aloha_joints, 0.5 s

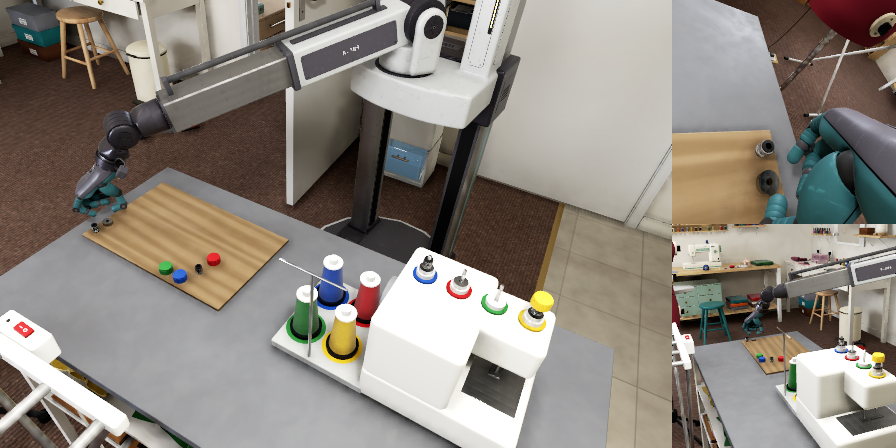R joints 30 76 276 -6 -48 12, 760 -399 34, -11 10 -99, 77 -62 -15, 17, tips 17 23 104, 17 73 105, 6 36 87, -9 31 78, -18 32 70. Torso joints 694. Base. Camera 1201 523 798, -65 -39 -65, -56 82 6
[0.515, 1.322, 0.276, -0.100, -0.830, 0.214, 0.18, 0.017, 0.023, 0.104, 0.017, 0.073, 0.105, 0.006, 0.036, 0.087, -0.009, 0.031, 0.078, -0.018, 0.032, 0.070, 0.694, 0.000, 0.000, 0.000]

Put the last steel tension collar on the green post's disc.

[0.514, 1.295, 0.283, -0.103, -0.804, 0.219, 0.18, 0.017, 0.022, 0.104, 0.017, 0.073, 0.105, 0.006, 0.036, 0.087, -0.009, 0.031, 0.078, -0.018, 0.033, 0.071, 0.694, 0.000, 0.000, 0.000]
